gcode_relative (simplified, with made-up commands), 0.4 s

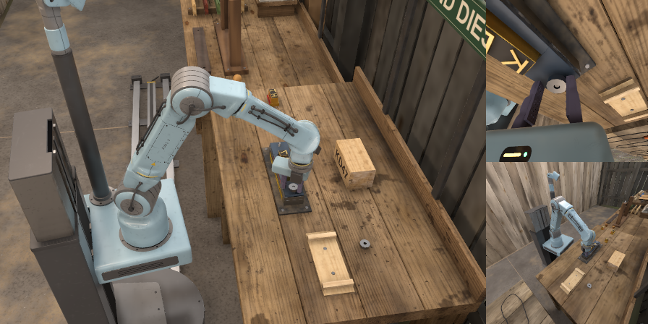R 510 -118 67, 0 0 -100, 79 -61 0, 36. Base. Camera 82 -1012 1084, 21 70 -68, 96 -28 0

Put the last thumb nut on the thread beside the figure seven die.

G91 G1 X7.3 Y-10.3 Z27.7 A0.0 B0.0 C9.6 S36.2
